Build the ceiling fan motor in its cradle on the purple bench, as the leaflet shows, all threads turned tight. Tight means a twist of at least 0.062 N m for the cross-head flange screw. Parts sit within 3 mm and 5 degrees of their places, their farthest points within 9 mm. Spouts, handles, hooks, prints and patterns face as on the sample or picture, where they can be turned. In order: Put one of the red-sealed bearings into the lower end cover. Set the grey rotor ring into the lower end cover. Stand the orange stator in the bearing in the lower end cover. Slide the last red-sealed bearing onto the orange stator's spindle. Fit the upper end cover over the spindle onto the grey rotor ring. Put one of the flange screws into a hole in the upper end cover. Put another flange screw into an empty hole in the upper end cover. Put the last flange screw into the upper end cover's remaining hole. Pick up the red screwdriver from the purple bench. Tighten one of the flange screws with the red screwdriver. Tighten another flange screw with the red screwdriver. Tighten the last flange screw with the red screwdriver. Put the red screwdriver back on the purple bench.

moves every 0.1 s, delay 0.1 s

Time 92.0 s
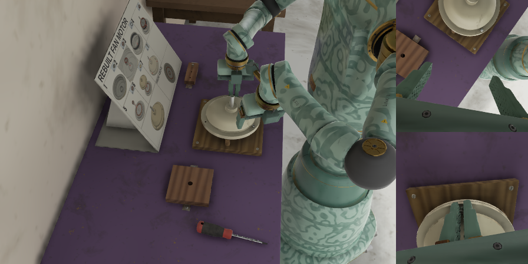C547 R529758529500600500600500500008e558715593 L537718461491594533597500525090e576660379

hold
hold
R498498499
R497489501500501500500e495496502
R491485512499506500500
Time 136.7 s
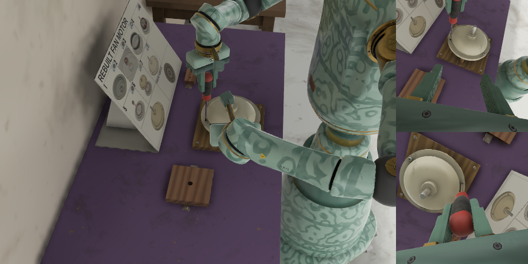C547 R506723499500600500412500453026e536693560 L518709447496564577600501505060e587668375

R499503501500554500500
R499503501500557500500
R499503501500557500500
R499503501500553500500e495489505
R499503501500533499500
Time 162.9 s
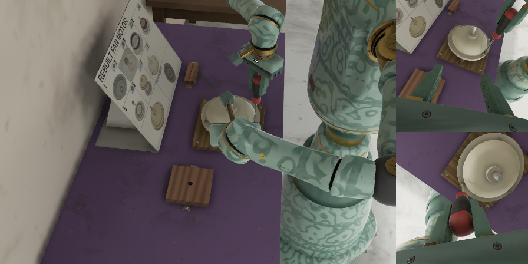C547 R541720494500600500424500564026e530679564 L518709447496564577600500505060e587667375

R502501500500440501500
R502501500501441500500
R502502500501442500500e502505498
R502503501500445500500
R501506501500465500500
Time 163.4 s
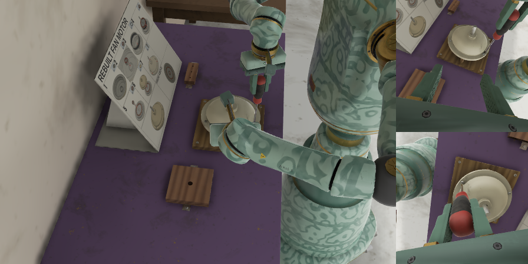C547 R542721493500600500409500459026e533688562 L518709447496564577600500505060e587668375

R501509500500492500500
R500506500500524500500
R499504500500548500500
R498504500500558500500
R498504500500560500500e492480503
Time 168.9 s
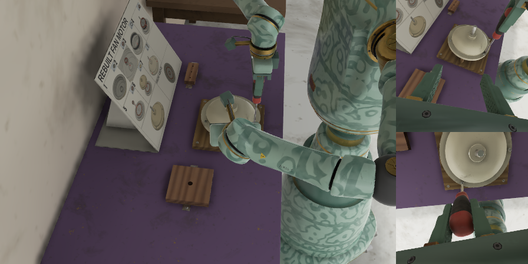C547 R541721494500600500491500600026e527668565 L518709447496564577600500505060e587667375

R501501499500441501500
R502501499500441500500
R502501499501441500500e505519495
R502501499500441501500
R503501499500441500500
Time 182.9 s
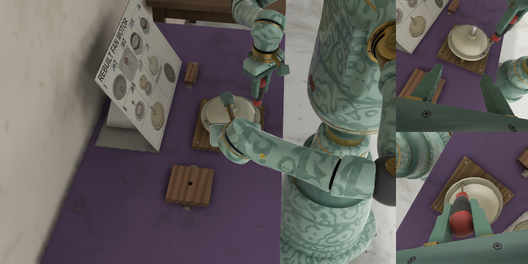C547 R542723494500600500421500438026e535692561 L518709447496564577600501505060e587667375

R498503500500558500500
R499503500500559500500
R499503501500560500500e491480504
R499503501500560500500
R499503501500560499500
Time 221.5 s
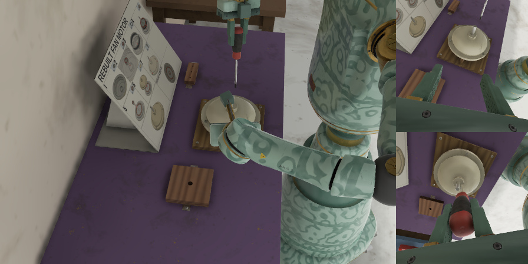C547 R526701523501596472589512545026e536663608 L518709447496564577600500505060e587667375

R483496466485456519500 L500501524
R483505467485458521500 L500501537
R484511470485461522500 L499500548
R489515479488470519500 L499500553e471506515
R495515489491479515500 L500501553e469504518
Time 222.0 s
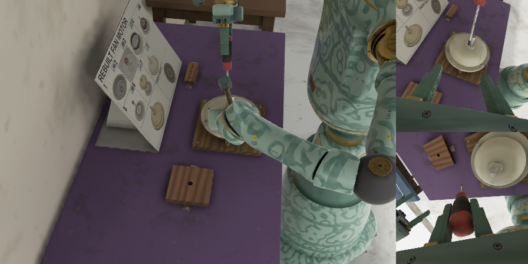C547 R518700505504585447521551583026e536682598 L517709463496564577600500504060e579671379

R499510495495488509500 L500500553e468504521
L500500551
L500501543
L500501534
L500501527
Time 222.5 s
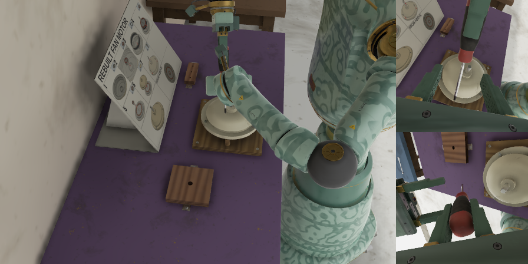C547 R516703502503580441496559580026e538689596 L516709490497564576600500504060e562673390

L500501522
L500501513
R500501500499500500500
hold
hold
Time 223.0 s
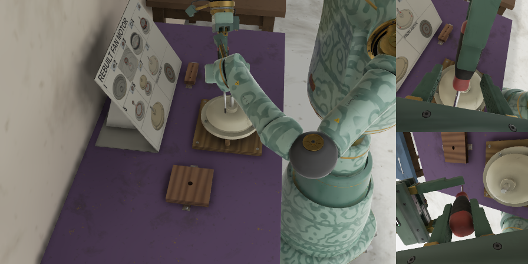C547 R516704502503580441496559580026e538690596 L516709500496564576600500505060e556674396

hold
L500501500500500500460
L500501500500500500460
L501501500500500500460
L501501500500500500473
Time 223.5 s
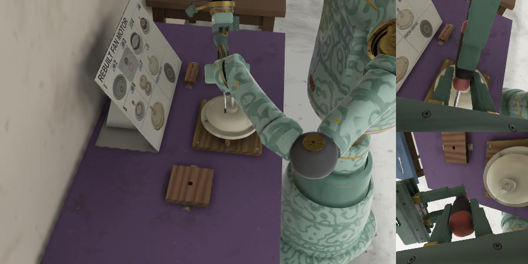C547 R516704502503580440496560580026e539690596 L516709500496564576600500505025e556674396

hold
hold
R501501500500500500534
hold
hold
hold
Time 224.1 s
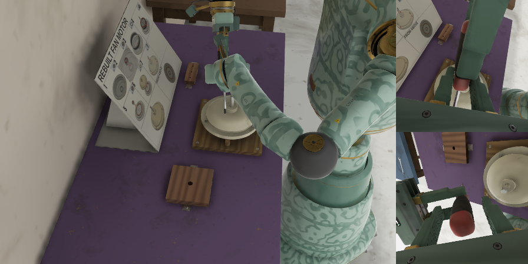C547 R516704502503580440496560580060e539690596 L516709500496564576600500505024e556675396

R500497503
R500490508
R500481516
R501473524
R500476532 L501504494498499498500
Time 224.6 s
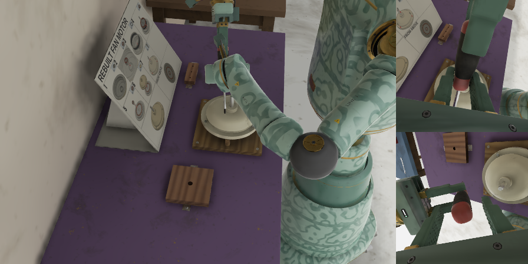C547 R516697507503580440496560580060e538687599 L516709500496564576600500505024e556675396

R499486540e512490528 L500510483496496495500
R499495544 L500517470493492492500
R499500545 L500524459489489489500
R500502540 L500528452487487488500
R500502530 L500530449487486488500
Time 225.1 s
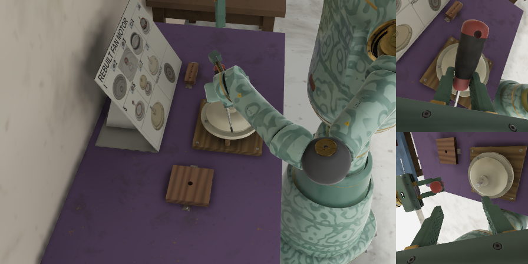C547 R515691530503580440496560580060e546681615 L516718485496574567597487519024e561673391

R500502518 L500530449487485488500e515490486
R499501508 L499530448487484488500
L499529449487484489500
L500529449487484490500
L500529449486483492500
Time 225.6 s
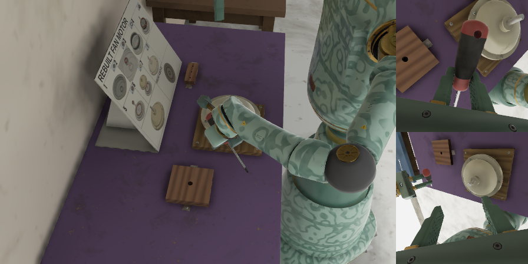C547 R514692536503580440496560580060e550680622 L516733457498588548583475550024e569669384

L500529448486483493500
R501501500 L499529449487483493500
L499531450487482494500
L499532452486482495500
L500534453486482496500e501503500
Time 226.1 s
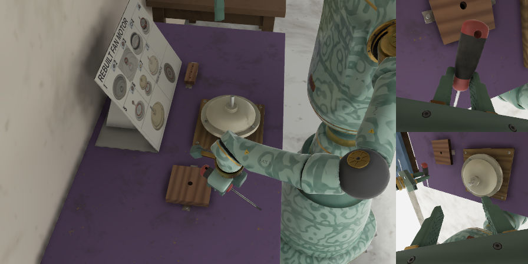C547 R515692536503580440496560580060e550680622 L517748431499596527560479577024e575670381

L500536458487482497500e498504502
L499535466489484499500e495507504
L500530476491488499500
L500521488494492500500
L500515495496495500500
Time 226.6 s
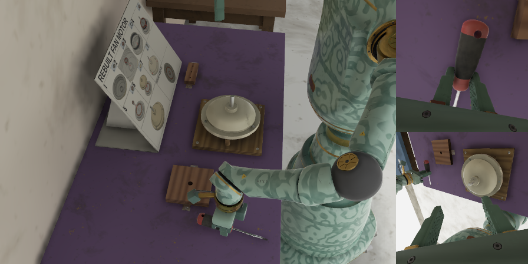C547 R514692536503580440496560580060e550681622 L517767410500600504531496595024e573673382

L500511498497496500500
L500509499498497500500
hold
hold
hold
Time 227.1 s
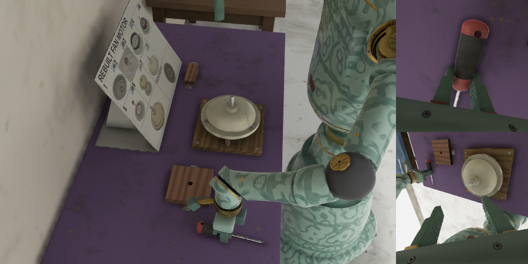C547 R515692536503580440496560580060e550681622 L517771409500600500525500597024e571676384

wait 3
L501500500500500500528
hold
L500501500
hold
L500499500
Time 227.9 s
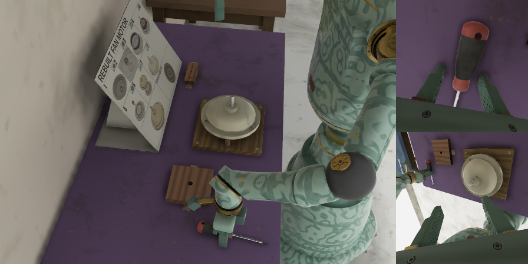C547 R515692536503580440496560580060e550681622 L517771409500600500525500597052e571676384

L501490500
L501478500
L500465500
L500457501
L500462500
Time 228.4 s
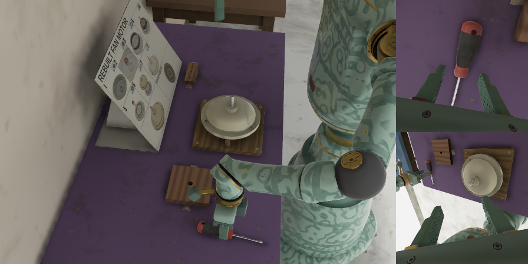C547 R515692536503580440496560580060e550681622 L517759409500600500526500597052e574671381

L500472500
L500486500
L500496500
hold
hold
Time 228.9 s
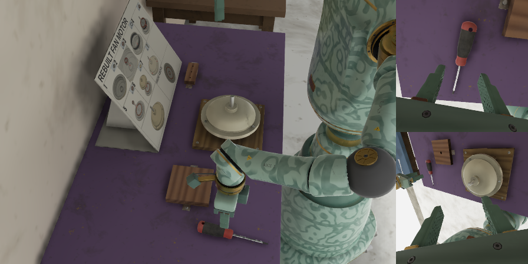C547 R515692536503580440496560580060e550681622 L517749409500600500526500597052e577666379

hold
hold
hold
hold
hold
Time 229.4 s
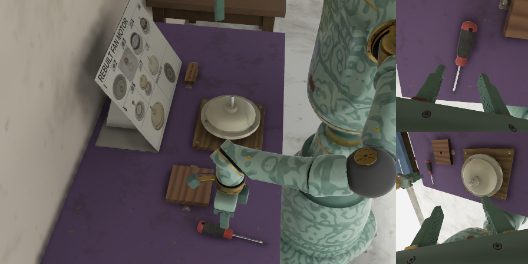C547 R515692536503580440496560580060e550681622 L517749409500600500526500597052e577666379

hold
hold
hold
hold
hold
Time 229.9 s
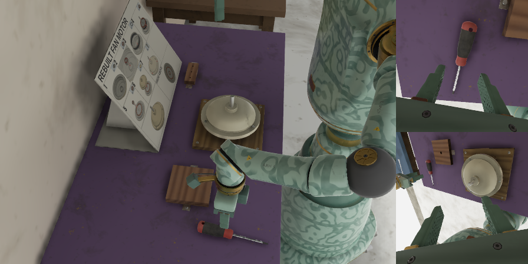C547 R515692536503580440496560580060e550681622 L517749409500600500526500597052e577666379

done
